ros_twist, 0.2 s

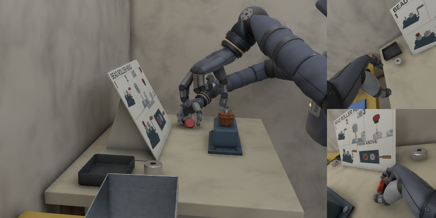R 532 -233 824, -11 80 -59, 99 13 0, 34, tips 15 13 124, 16 80 125, 6 43 72, -10 41 62, -22 39 56. L 471 299 1022, 0 0 -100, -99 -15 0, 72, tips 15 -3 124, 24 -90 125, 6 -91 125, -10 -40 66, -21 -39 59. Camera 465 1237 1215, 11 -97 -22, -99 -12 2

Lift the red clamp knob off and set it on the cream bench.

right_twist: {linear: {x: -0.001, y: 0.004, z: 0.000}, angular: {x: -0.42, y: -0.07, z: 0.00}}
right_gripper: {position: 0.034}
right_thumb: {thumb_x: 0.000, thumb_y: 0.000, thumb_z: 0.000}
right_index: {index_x: -0.005, index_y: 0.003, index_z: 0.000}
right_middle: {middle_x: 0.000, middle_y: 0.000, middle_z: 0.000}
right_ring: {ring_x: 0.000, ring_y: 0.001, ring_z: 0.006}
right_little: {little_x: -0.001, little_y: 0.000, little_z: 0.006}
left_twist: {linear: {x: 0.000, y: 0.000, z: 0.000}, angular: {x: 0.00, y: 0.00, z: 0.00}}
left_gripper: {position: 0.072}
left_thumb: {thumb_x: 0.000, thumb_y: 0.000, thumb_z: 0.000}
left_index: {index_x: 0.000, index_y: 0.000, index_z: 0.000}
left_middle: {middle_x: 0.000, middle_y: 0.000, middle_z: 0.000}
left_ring: {ring_x: 0.000, ring_y: 0.000, ring_z: 0.000}
left_little: {little_x: 0.000, little_y: 0.000, little_z: 0.000}
